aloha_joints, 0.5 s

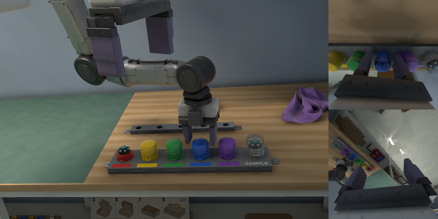R joints 79 11 -83 101 80 -97 89, 447 49 383, 0 0 -100, 0 -100 0, 94. L joints -12 20 6 105 21 -94 107, 326 376 60, 0 0 -100, 95 31 0, 54. Torso joints 551. Base. Camera 752 -289 500, -57 71 -41, 80 58 -11
[-0.203, 0.342, 0.106, 1.830, 0.359, -1.648, 1.871, 0.58, 1.375, 0.186, -1.440, 1.756, 1.398, -1.697, 1.546, 1.00, 0.551, 0.000, 0.000, 0.000]

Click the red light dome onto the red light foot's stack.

[-0.335, 0.484, 0.311, 1.762, 0.548, -1.558, 1.704, 0.58, 1.375, 0.186, -1.440, 1.755, 1.398, -1.697, 1.546, 1.00, 0.551, 0.000, 0.000, 0.000]
